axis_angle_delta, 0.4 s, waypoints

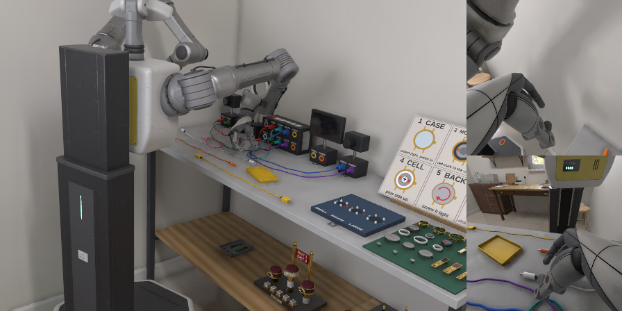R 491 -180 41, -18 -55 -82, -95 32 0, 11, tips 17 31 122, 18 70 124, 6 47 80, -11 44 72. L 346 179 256, 40 42 -81, 72 -70 0, 17, tips 16 -27 122, 17 -73 124, 7 -47 80, -11 -43 71. Base. Camera -1114 -1174 655, 79 52 -32, 57 -82 6

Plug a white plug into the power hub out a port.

right position: -0.8 -2.4 -1.9; rotation: 0.01 0.03 1.00 2.6; gripper: 0.4; thumb: 0.0 0.2 0.0; index: 0.0 -0.3 0.0; middle: 0.1 0.0 0.0; ring: 0.0 -0.1 0.0
left position: 0.0 0.0 0.0; rotation: -0.42 0.91 0.03 0.1; gripper: 1.6; thumb: 0.0 0.0 0.0; index: 0.0 0.1 0.0; middle: 0.0 0.0 0.0; ring: 0.0 0.0 0.0
base: 0.0 0.0 0.0
